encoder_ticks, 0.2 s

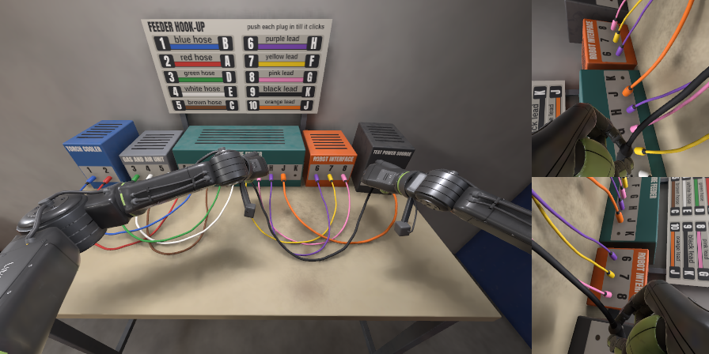R joints 69 69 -72 109 42 -40 -11, 586 -329 119, 63 -41 -66, 59 80 7, 4, tips 15 33 124, 15 61 125, 7 45 63, -10 43 56, -22 42 50. L joints 78 28 -78 99 34 -67 3, 609 64 124, 59 38 -71, -54 84 1, 5, tips 16 -33 124, 16 -61 125, 7 -45 63, -10 -43 56, -22 -42 51. Torso joints 396. Base. Camera 109 0 517, 79 1 -62, 1 -100 0
2831,2830,1229,3288,2522,1589,1920,4,15,33,124,15,61,125,7,45,63,-10,43,56,-22,42,50,2934,2364,1164,3175,2431,1281,2078,5,16,-33,124,16,-61,125,7,-45,63,-10,-43,56,-22,-42,51,396,0,0,2048

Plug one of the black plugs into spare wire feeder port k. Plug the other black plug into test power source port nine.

2888,2844,1179,3208,2793,1679,1626,0,19,62,111,21,33,112,7,45,63,-11,43,56,-21,41,51,2943,2309,1160,3104,2495,1373,1979,0,20,-65,110,21,-31,110,7,-46,63,-11,-42,56,-21,-42,51,396,0,0,2048
